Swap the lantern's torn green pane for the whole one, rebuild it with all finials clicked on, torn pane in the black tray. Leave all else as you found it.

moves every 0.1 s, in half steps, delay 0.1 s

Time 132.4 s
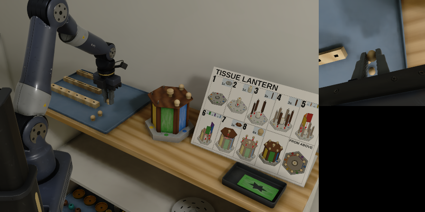C532 R450693569500600500583500445019e418578514

R561430455
R561430455
R561432455
R561434455498502499500
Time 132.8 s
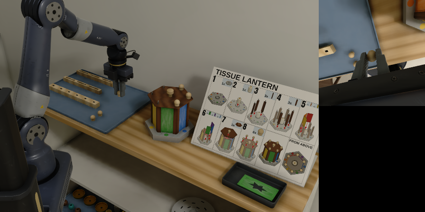C532 R465676558500600500583501445019e418574501

R564436453
R567446448
R572460446
R577476443
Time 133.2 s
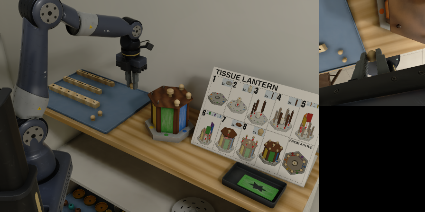C532 R479663548499600500583500444019e421573496

R580490442
R577498443
R569504451
R545514466
